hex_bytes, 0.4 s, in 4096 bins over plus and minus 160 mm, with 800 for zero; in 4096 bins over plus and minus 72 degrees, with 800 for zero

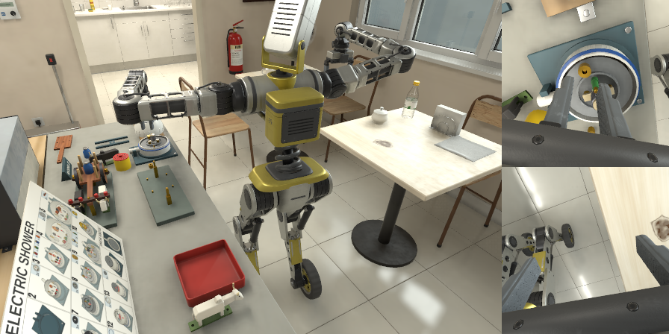R 400 456 1480, 0 100 0, 94 0 34, 110. L -445 587 1236, 0 100 0, 100 0 -7, 27. Base. Camera 697, 0 54 84, 100 1 0

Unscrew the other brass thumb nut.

80080080080080080000082D7F48007FE7FE808C07800800800
